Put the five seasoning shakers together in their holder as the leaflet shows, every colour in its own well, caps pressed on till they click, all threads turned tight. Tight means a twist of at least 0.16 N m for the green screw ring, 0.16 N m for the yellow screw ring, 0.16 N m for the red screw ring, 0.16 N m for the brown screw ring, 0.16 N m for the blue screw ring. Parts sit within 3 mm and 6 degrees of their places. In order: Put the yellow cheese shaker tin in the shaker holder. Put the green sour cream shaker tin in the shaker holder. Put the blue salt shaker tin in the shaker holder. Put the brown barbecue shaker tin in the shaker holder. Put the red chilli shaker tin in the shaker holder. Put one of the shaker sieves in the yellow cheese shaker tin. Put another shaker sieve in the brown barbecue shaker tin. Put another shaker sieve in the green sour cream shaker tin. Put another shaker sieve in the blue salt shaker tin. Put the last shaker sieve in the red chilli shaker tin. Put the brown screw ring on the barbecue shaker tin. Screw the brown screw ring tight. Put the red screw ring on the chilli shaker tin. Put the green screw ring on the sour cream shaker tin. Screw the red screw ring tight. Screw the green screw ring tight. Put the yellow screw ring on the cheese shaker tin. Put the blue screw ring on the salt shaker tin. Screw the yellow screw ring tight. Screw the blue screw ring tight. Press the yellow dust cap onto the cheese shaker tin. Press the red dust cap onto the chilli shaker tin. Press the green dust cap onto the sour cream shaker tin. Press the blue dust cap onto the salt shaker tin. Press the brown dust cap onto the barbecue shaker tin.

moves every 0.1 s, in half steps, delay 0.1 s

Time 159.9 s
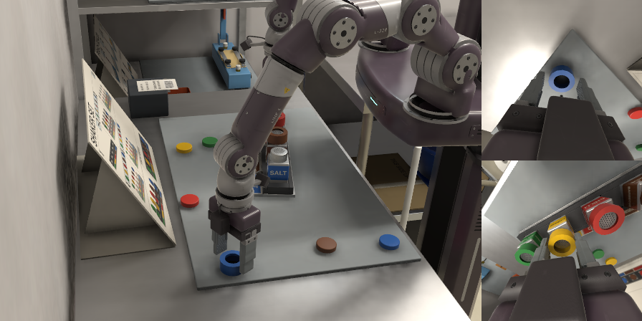C530 R526670620499600500469500405050e553547622 L502692481501600500433501575066e540577500

R501506502 L501510502
R501504502 L503506500
hold
hold
hold
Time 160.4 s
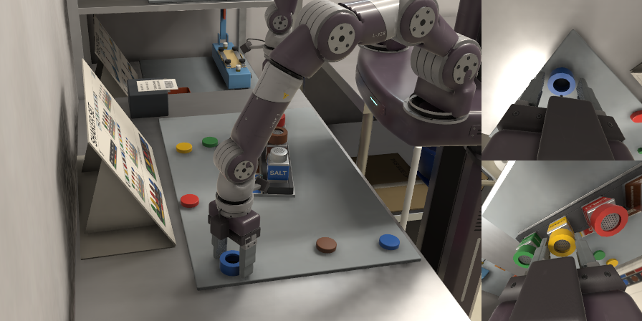C530 R526671620499600500469500405050e552548622 L502694481501600500433501575066e539579499

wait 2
L501498502
hold
L501498502500500500480
R503498500498528501500
R503500500498574501500
R503500500500604500500
R503500500499614498500
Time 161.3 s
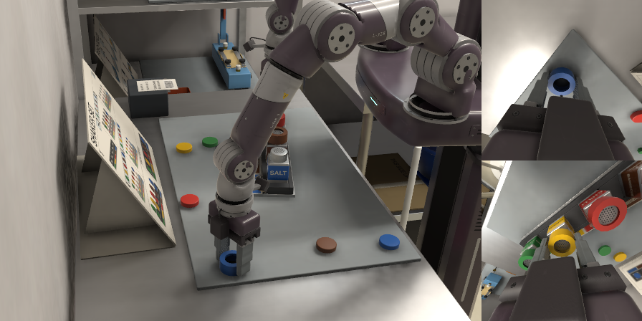C530 R526671620498600500448499415050e552548622 L502694481501600500433501575050e539579499

R501500502497616500500
R501500502498616501500
R502500499500614500500
R502500499500614500500
R502500499498614501500
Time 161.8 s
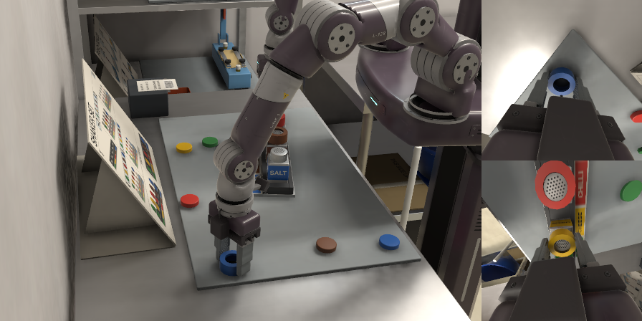C530 R526671620499600501400499502050e552548622 L502694481501600500433501575050e539579499

R501500502498616501500
R501500502498616501500
R501500502498616501500
R501500502498614501500
R501500502498614501500
